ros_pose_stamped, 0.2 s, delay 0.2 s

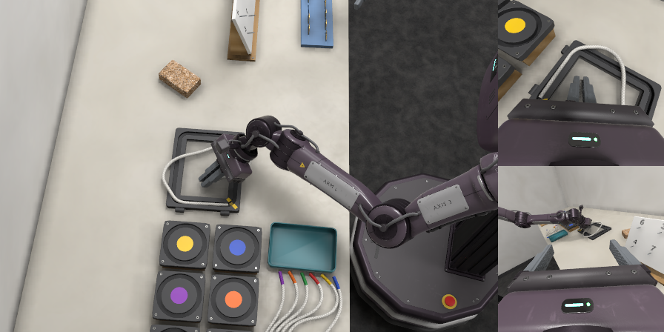R 505 -248 221, 30 94 -15, 93 -32 -17, 110. L 704 242 27, 56 44 -70, 62 -79 0, 6. Camera 477 867 1467, 8 -43 -90, -97 -26 3
right_pose: {position: {x: 0.5047, y: -0.2479, z: 0.2208}, orientation: {x: -0.648, y: -0.394, z: -0.491, w: 0.430}}
right_gripper: {position: 0.1100}
left_pose: {position: {x: 0.7038, y: 0.2419, z: 0.0269}, orientation: {x: -0.871, y: -0.301, z: -0.365, w: 0.129}}
left_gripper: {position: 0.0061}

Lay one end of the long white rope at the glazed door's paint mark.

right_pose: {position: {x: 0.5046, y: -0.2477, z: 0.2210}, orientation: {x: -0.647, y: -0.394, z: -0.491, w: 0.429}}
left_pose: {position: {x: 0.7053, y: 0.2413, z: 0.0274}, orientation: {x: -0.871, y: -0.301, z: -0.366, w: 0.128}}
left_gripper: {position: 0.0241}
